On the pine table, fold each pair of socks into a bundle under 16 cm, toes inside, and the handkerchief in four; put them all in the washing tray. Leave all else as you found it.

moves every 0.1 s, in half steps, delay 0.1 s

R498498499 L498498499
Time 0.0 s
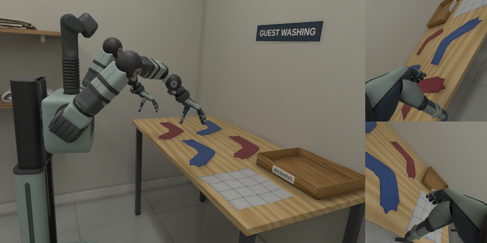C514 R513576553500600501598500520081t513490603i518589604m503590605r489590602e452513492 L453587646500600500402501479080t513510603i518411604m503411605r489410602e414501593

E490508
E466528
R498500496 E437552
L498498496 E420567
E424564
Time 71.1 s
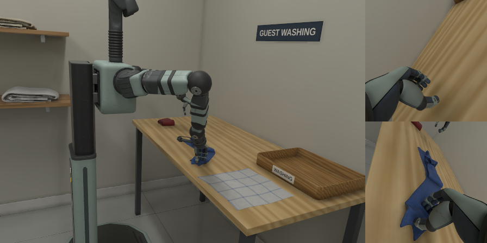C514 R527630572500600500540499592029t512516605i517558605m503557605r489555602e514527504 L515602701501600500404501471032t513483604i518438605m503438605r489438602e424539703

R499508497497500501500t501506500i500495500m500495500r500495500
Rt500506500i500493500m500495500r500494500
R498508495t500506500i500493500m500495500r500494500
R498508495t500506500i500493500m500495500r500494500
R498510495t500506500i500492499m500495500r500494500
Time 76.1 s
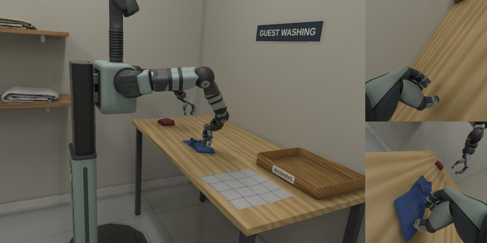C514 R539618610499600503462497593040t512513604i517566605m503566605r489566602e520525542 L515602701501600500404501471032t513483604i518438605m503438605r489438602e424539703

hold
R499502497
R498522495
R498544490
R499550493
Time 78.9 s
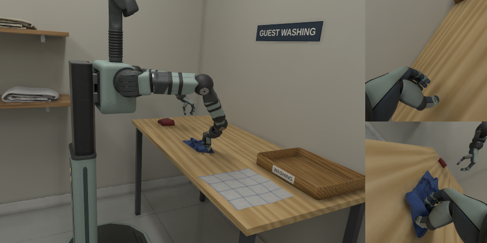C514 R539629611499600504463496593024t512521604i518558605m504557605r489552602e520533545 L514602701501600500404501471032t513483604i518438605m503438605r489438602e424539703

R497508497t501506500i500495500m500496500r500495500
R497508497t501507499i500494499m500496500r500495500
R497508497t501508499i500493499m500495500r500495500
R497508497t501503499r500495500
R497508497i499499500m500495500r500494500
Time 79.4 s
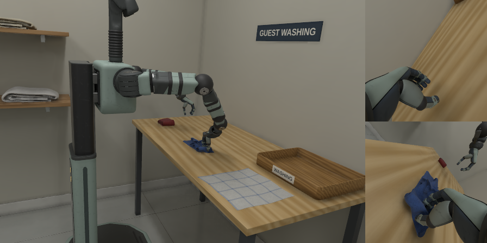C514 R539629612499600504463496593016t512524605i518554605m504553605r489544602e520533546 L514602701501600500404501471032t513483604i518438605m503438605r489438602e424539703

R496508498m500495500
Rm500495500
Rt501507498i500498499m500499499r501505499
Rt502516496i500493498m500497498
Rt503523492i500489496m500495497
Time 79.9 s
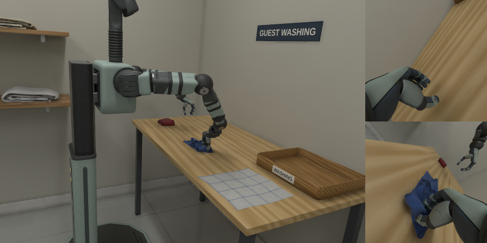C514 R539629612499600504463496593015t512523605i517551605m504549606r489540602e520533546 L514602701501600500404501471032t513483604i518438605m503438605r489438602e424539703

Rt503524491i499489496m500494497
R498496499500500500500t502520492
R494480504499498502500m500494498
R486464511497496501500i500489496
R476446528498494499500m500494498r500499500
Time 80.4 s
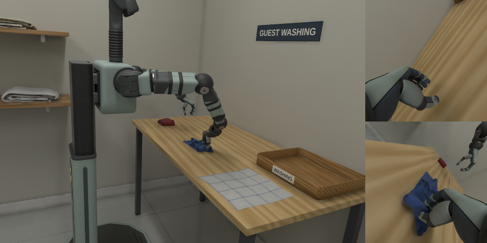C514 R538627613499600503462497593005t512531603i517549604m503548604r490545602e520532546 L515602701501600500404501471032t513483604i518438605m503438605r489438602e424539703

R467436547498492499500t503518493
R456442566498492499500r500498500
R448458579498490499500i499488496m501494498
R446480588498490499500t502519492
R449498591498490499500m500493497r500498500
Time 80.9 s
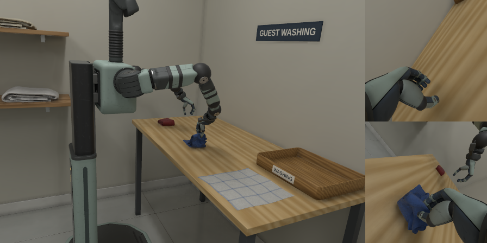C514 R529614627499600501456499590004t513531603i517549605m503548605r490545602e517522555 L515602701501600500404501471032t513483604i518438605m503438605r489438602e424539703

R454520580498492499500t502520492i500487495m500493497
R461536566500494500500
R472542546500494500500
R483538527500494500500r500498499
R491524509m500492497
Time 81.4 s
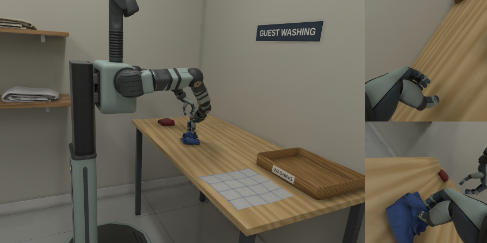C514 R518620647499600499449500586004t513531604i518549605m503547605r489544603e511530573 L515602701501600500404501471032t513483604i518438605m503438605r490438602e424539703

R497508501i499486495
hold
Rt502521491r500498500
L500498496t500501500i500499500m500499500r500498500
R499500497500502500500t502515494i500491496m501497497r500502500 L505500476500498500500t500503500i500497500m500497500r500497500
R499496497500504500500t500499499i500503499m501507499r500508500 L510500450500496500500
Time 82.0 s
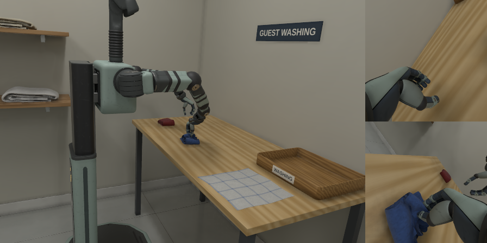C514 R517622649499600499448500585004t513531604i517549606m503547606r489543603e510533575 L515602701501600500404501471033t513484604i518438605m503438605r489438602e424539703

R500486496500510500500t500486501i501513500m501513500r500518500 L515500430500494500500
R498476495500516500500t500482501i500515500m500515500r500519500 L517500420500494500500
R499464497501526498500t500482501i500512500m500512500r501513499 L516500423500494500500
R500454496501534498500t500487500i500505500m500506500e510462474 L514500436500496500500e541508479
R504450491500536500500t500496500 L512500441500496500500e540508481
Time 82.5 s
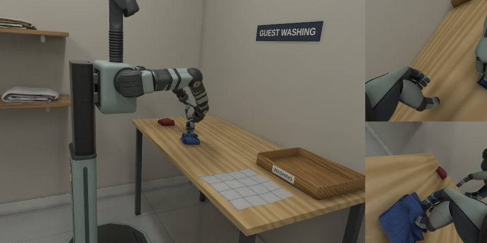C514 R517618649500600499459501591035t513516605i517564605m503563605r489563603e511528572 L519602684501600500406501466038t513486604i518435605m503435605r489435602e433539699

R512454484500538500500t500501500 L512502441499496502500e543504478
R519464473500538500500t500503500 L509500451e535500481
R528474464500538500500 L505498469502498501500e524500487
R529484461500538500500 L502500481e516504490
R529490461500538500500t500501500 L502500486500498500500
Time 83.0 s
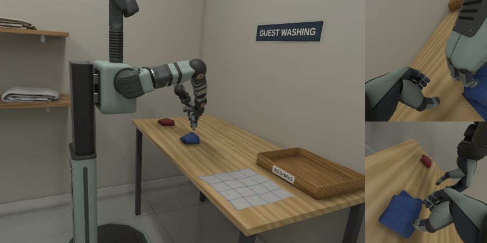C514 R521608644500600499493501600039t513513605i518565606m503565605r490565602e513518563 L522603672500600500407500464038t513486604i518435605m503435605r489435602e441540695

R531494461500536500500 L502498486
R532494460498536499500 L500498485
R532494460498538499500 L500498485
R532494460501538498500 L500500485500498500500
R530496459501538498500 L503500484
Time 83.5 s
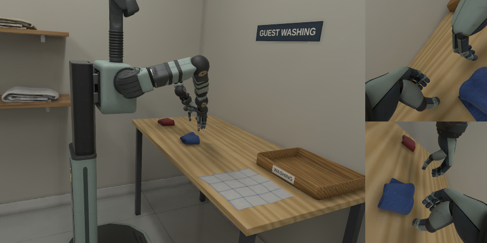C514 R530606634499600499528501596039t513514605i518565606m504565605r490565602e515514554 L523603668500600500407500463038t513486604i518435605m503435605r489435602e444540693

R532496460500538500500 L503500484
R532494460500536500500 L502498486
R532494460498536499500 L500498485500498500500
R531494461498538499500e503502488 L500498485
R531494461500538500500 L500498485
